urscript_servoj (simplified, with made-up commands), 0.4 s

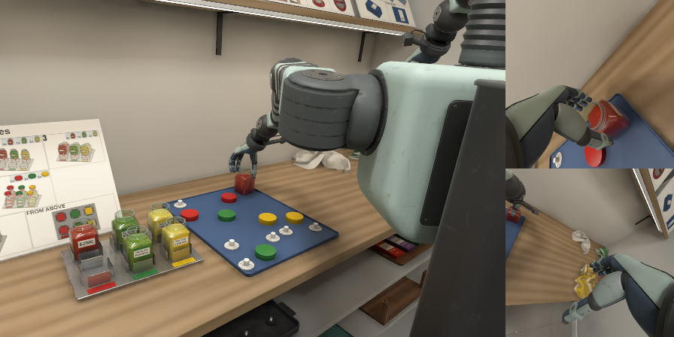R joints 153 25 62 115 66 -15 -3, 461 -104 396, 0 0 -100, 100 0 0, 81, tips 13 -10 103, 18 89 104, 3 90 105, -11 90 102. L joints 99 0 8 48 33 -18 22, 684 282 81, -1 0 -100, -74 -67 1, 67, tips 13 1 104, 17 -79 105, 3 -79 105, -11 -80 102. Torso joints 771. Base. Camera -428 333 485, 94 -6 -33, -4 -100 7
right: servoj([2.6774, 0.4391, 1.0853, 2.0104, 1.1468, -0.2588, -0.0468])
right: rq_move(0)
right: set_thumb([0.013, -0.010, 0.103])
right: set_index([0.018, 0.089, 0.104])
right: set_middle([0.003, 0.090, 0.105])
right: set_ring([-0.011, 0.090, 0.102])
left: servoj([1.7264, 0.0085, 0.1341, 0.8433, 0.5675, -0.3055, 0.3814])
left: rq_move(43)
left: set_thumb([0.013, 0.001, 0.104])
left: set_index([0.017, -0.079, 0.105])
left: set_middle([0.003, -0.079, 0.105])
left: set_ring([-0.011, -0.080, 0.102])
set_torso([0.771])
set_base([0.000, 0.000, 0.0000])

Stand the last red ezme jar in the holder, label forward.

left: servoj([1.6609, 0.0076, 0.1266, 0.7889, 0.5468, -0.2941, 0.3847])
left: rq_move(97)
left: set_thumb([0.013, -0.010, 0.104])
left: set_index([0.017, -0.071, 0.105])
left: set_middle([0.004, -0.071, 0.105])
left: set_ring([-0.011, -0.074, 0.102])
set_base([0.000, 0.000, 0.0001])
